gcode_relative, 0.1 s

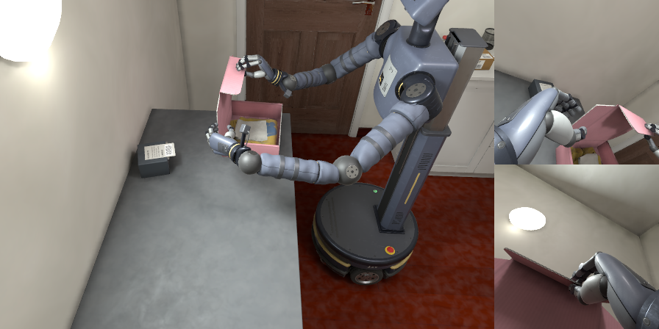R 670 -39 1099, 97 22 -8, 8 1 100, 0, tips 16 39 123, 21 53 126, 4 54 126, -13 54 123, -28 52 110. L 714 244 1039, 0 -98 -21, -100 0 0, 30, tips 15 -25 124, 21 -70 126, 4 -69 126, -12 -70 122, -28 -71 109. Base. Camera 581 1270 1879, 3 -71 -70, -100 -5 1

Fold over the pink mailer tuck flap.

T1 G91 G1 X-0.1 Y0.0 Z-3.0 A-0.1 B-2.2 C-0.1 S0.0
T2 G91 G1 X0.0 Y0.0 Z0.0 A0.0 B0.0 C0.0 S29.7
